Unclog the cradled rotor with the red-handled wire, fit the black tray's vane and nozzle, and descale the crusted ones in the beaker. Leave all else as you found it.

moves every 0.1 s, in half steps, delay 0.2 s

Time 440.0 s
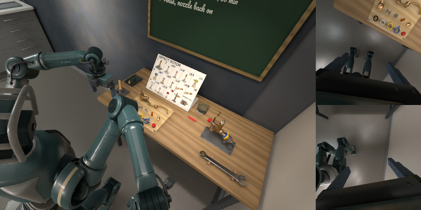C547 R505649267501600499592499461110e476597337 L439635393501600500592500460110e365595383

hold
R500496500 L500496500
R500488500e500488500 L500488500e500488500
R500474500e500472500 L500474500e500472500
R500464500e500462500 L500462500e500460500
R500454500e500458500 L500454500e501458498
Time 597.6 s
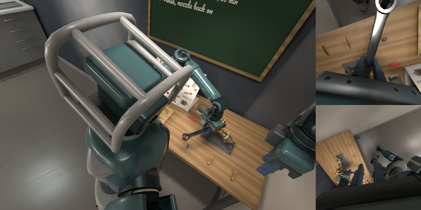C547 R573588288500600500430500428028e546561223 L579671369500600500460500592025e535597425

L515498510
L510500507
L508498506
hold
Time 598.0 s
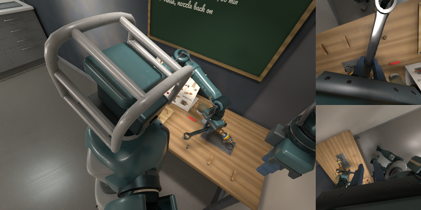C547 R573588288500600500430500428028e546561223 L581671370500600500460500592025e535597425

hold
hold
L502498505498504499500
L500498509498508499500
L498498513501512498500
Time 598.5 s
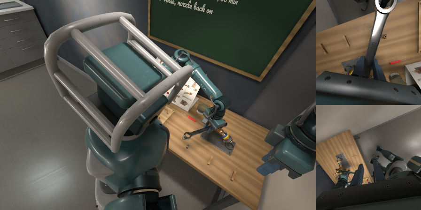C547 R573588288500600500430500428028e546561223 L582671371499600500460500592025e535597425

L499498515501514498500
L498498517501518498500
L499498520501518498500e488496510
L498498521501520498500e489494508
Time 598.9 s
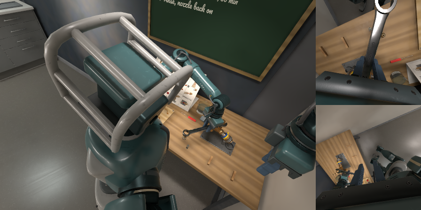C547 R573588288500600500430500428028e546561223 L581671373499600500469500595025e532598428

L498498521501520498500
L500500522501520498500
L500500522501520498500
L501500521501516498500
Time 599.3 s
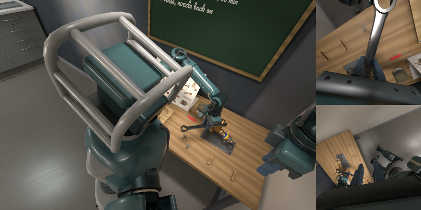C547 R573588288500600500430500428028e546560223 L580671376499600500480500598025e531597429

L503500517501512498500
hold
L504500511501506498500
hold
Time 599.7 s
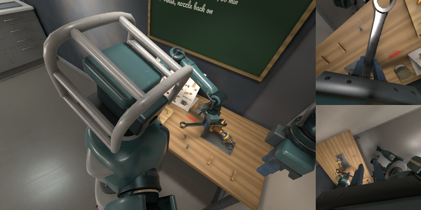C547 R573588288500600500430500428028e546561223 L579671378500600499490501600025e529597431

hold
L503500513503508499500
L503500517503512499500
hold
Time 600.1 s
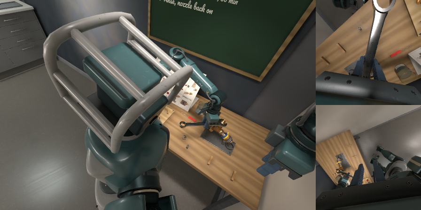C547 R573588288500600500430500428028e546561223 L579671378500600499491501600025e529598431

hold
hold
L504500511503498499500
L504500504503492499500
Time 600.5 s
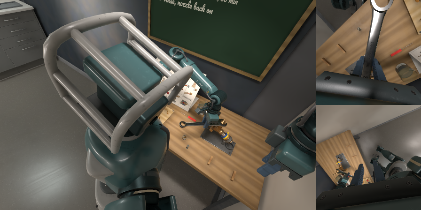C547 R573588287500600500430500428028e546560223 L579671378500600499494501600026e528598431

L504500500503488499500
L504500496503488499500
hold
L503498499500496500500
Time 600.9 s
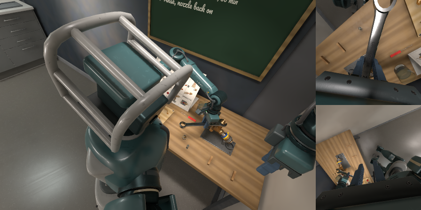C547 R573588288500600500430500428028e546560223 L579671378500600500488500599025e529598431

hold
hold
L485498495
L467498486
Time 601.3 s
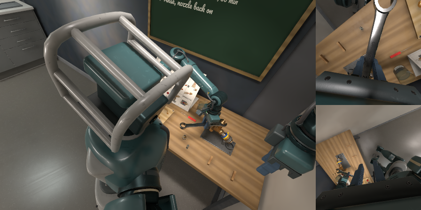C547 R573588288500600500430500428028e546560223 L580671378500600500486500599025e530598430

L450494479
L448486478500502500500
L470478480500504500500
L497476479500508500500
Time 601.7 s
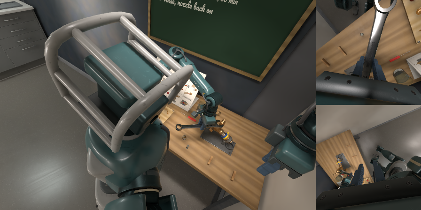C547 R573588288500600500430500428028e546561223 L571670374500600500486500599025e527597432

L528494463500516500500e538492465
L550516445500524500500e562502444
L565534430500534500500e575516428
L572542420498542499500e575526419
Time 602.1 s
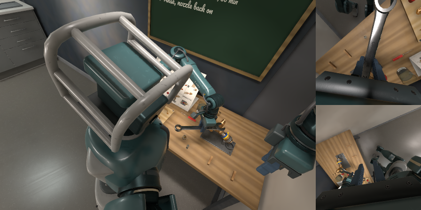C547 R573588288500600500430500428028e546560223 L575669366500600500498500600025e534595425

L574548416498544499500e570534410
L576552417498544499500
L574556421499544497500
L571562422499542497500
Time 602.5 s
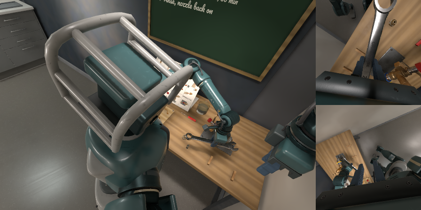C547 R573588288500600500430500428028e546561223 L591680348499600500530500596025e550603406

L566572428499540497500
L557578437499534497500
L539574459499522497500
L522564480500510500500
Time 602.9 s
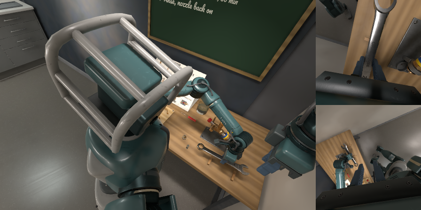C547 R573588288500600500430500428028e546561223 L605695333500600500556500583025e557616385

L510550494500504500500
L503538499
L499526502
L499518502
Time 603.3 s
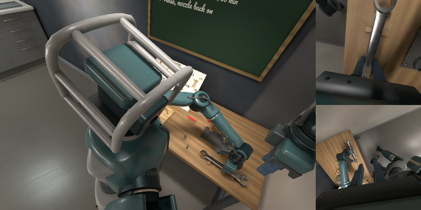C547 R573588288500600500430500428028e546561223 L608706330499600500560501580025e557624378

L500510500
hold
hold
L500502500500500500515
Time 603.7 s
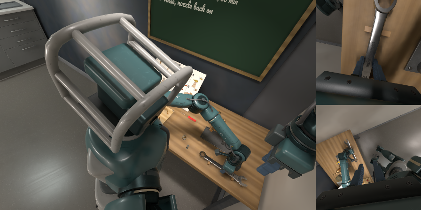C547 R573588288500600500430500428028e546561223 L608710330500600500560500580025e557626377

hold
hold
hold
L500490500
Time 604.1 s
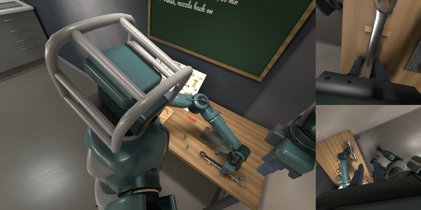C547 R573588288500600500430500428028e546561223 L608710330500600500560500580040e557627377

L500472500
L496452504500500500496
L487436512500502500500
L472424528500506500500
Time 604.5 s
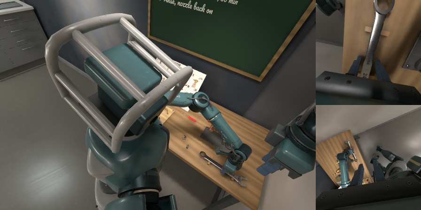C547 R573588288500600500430500428028e546561223 L607704330500600500560500580038e557623379

L451418549500512500500
L433422567500518500500e474432599
L423430577499524502500e461434604
L416440581501526503500e451450601
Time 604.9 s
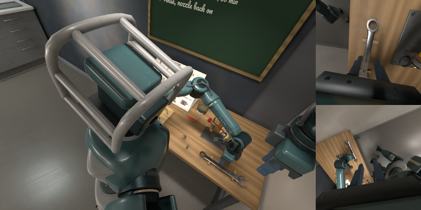C547 R573588288500600500430500428028e546561223 L600689337501600500565500576036e556613391

L414446582501526503500e441462598
L415452585499524502500e429464596
L411464587499524502500e418476595
L409488586501526503500
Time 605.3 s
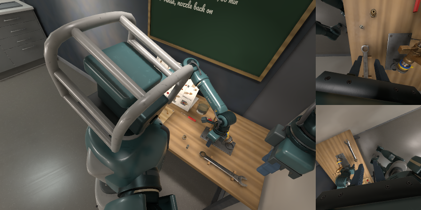C547 R573588288500600500430500428028e546561223 L580675357501600499579500561036e541599419

L413516584502526501500
L429552569502522501500
L449584548499518502500
L470592528499514502500
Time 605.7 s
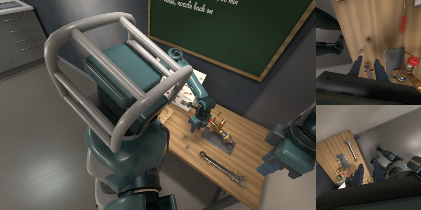C547 R573588288500600500430500428028e546561223 L562678374501600500589499545036e524601435

L487576513e505526498
L496548504e509514496
L498520499
hold
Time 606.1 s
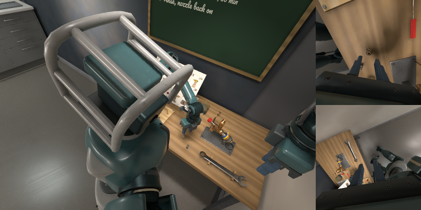C547 R573588288500600500430500428028e546560223 L558693378500600500592500540036e522607437

hold
hold
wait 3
L503520504
L502538505
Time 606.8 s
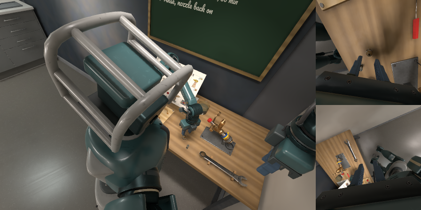C547 R573588288500600500430500428028e546560223 L557694378500600500592500540036e522608437

L500546504502502501500
L501544503
L502538501
L500530500
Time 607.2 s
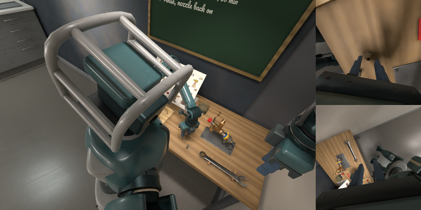C547 R573588288500600500430500428028e546560223 L558702379499600500592500539036e524612436

L498524499
L500518500
L500510500
L500504500
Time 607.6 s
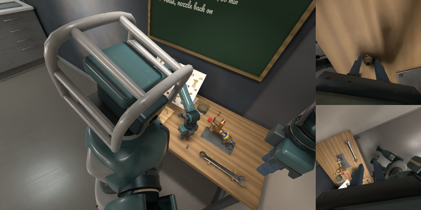C547 R573588288500600500430500428028e546560223 L558709379500600501592500539036e525615435

hold
L500500500500500500464
hold
hold
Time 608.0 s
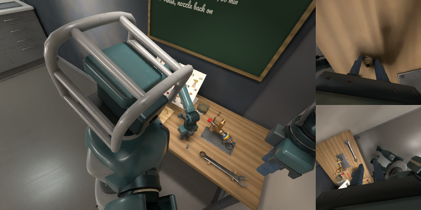C547 R573588288500600500430500428028e546560223 L558710379500600501592500539035e526616434

hold
hold
hold
L500480500
L503460504500498500500
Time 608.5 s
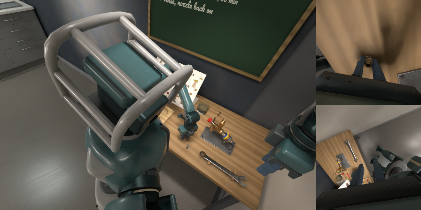C547 R573588288500600500430500428028e546560223 L558710379500600501592500539023e526616434

L511440514500494500500e481466515
L522430531500486500500e470462519
L537434555500470500500e465464520
L548446574500454500500e463476520
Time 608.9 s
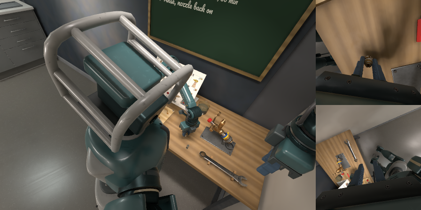C547 R573588288500600500430500428028e546560223 L559700381500600500591500542023e523612436

L555456582500446500500
L558464585502444501500
L560470586502444501500
L561474587501444498500
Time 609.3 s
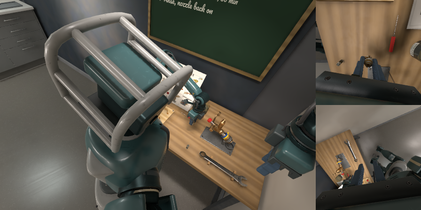C547 R573588288500600500430500428028e546561223 L571687399500600500567500574023e515606441

L560478589501442498500
L560480589503442499500
L560482589502444501500
L560484589502448501500
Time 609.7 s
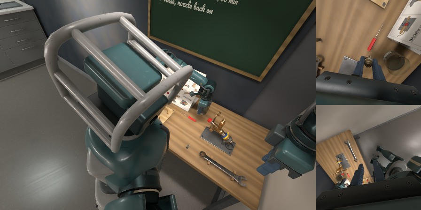C547 R573588288500600500430500428028e546561223 L583683416500600500534500594023e515606441

L558490585501458498500e540500478
L552498575501472498500
L535514551503486499500
L519526525
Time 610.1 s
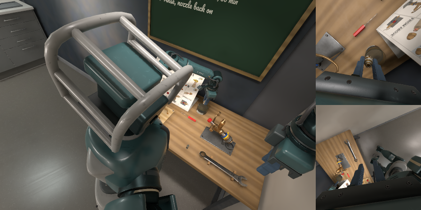C547 R573588288500600500430500428028e546560223 L597680437500600499498501600023e524607436

L506520510
hold
hold
hold
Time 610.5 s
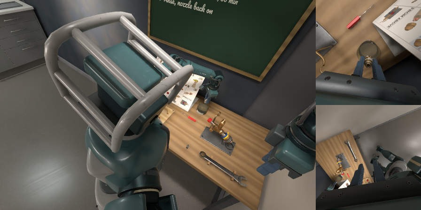C547 R573588288500600500430500428028e546560223 L599684440500600500496500600023e527609434

hold
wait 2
L488518501498498499500
L478538500
L482546500
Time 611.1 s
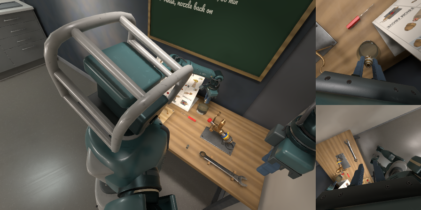C547 R573588288500600500430500428028e546560223 L598685440500600500495500600023e526609434

L494544499
L501544498
L501542498
L500542500
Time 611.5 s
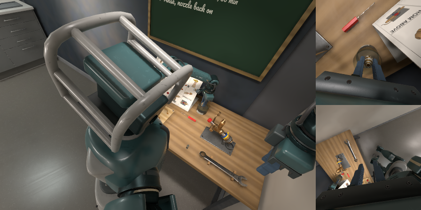C547 R573588288500600500430500428028e546560223 L596694440500600500495500600023e525613435

L500540500
L500538500
L500534500
L500528500
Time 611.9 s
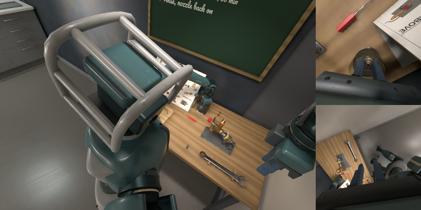C547 R573588288500600500430500428028e546560223 L596703440500600500495500600023e527617433

L500522500
L500514500
hold
hold
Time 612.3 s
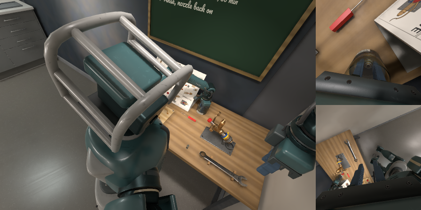C547 R573588288500600500430500428028e546560223 L596708440500600500495500600023e528621432

hold
L500502500500500500510
L500502500500500500504
hold
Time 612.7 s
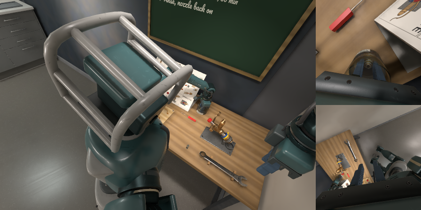C547 R573588288500600500430500428028e546560223 L596708440500600500495500600027e529621432

hold
L500490500
L500472500
L500456500
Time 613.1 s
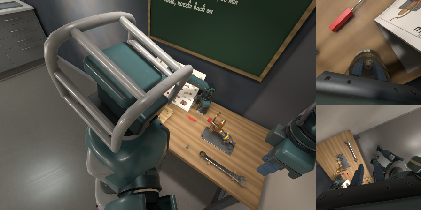C547 R573588288500600500430500428028e546560223 L596708440500600500495500600027e528621432

L499450502
L500448500
L500448500
L497448496
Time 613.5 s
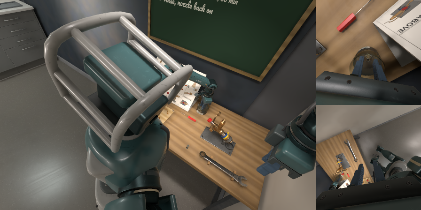C547 R573588288500600500430500428028e546560223 L596699440500600500495500600027e527617434

L492448485500502500500
L483448462500508500500e478462513
L471450434500516500500
L459454412499526502500
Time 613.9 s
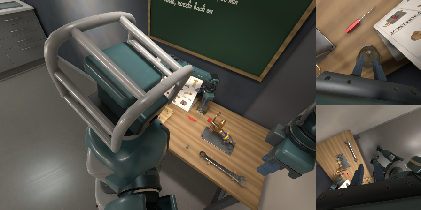C547 R573588288500600500430500428028e546560223 L595688438501600500496500600027e523611436

L457456404499538502500
L457460400500548500500
L456462401500550500500
L456464401499552502500
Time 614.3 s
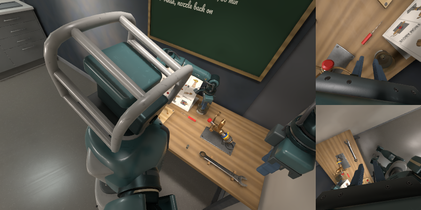C547 R573588288500600500430500428028e546560223 L586678419500600500519500598027e517604440

L456466401497552501500
L456470397497552501500e515476488
L454478396499550502500e524478483
L455488399499550502500e534486477
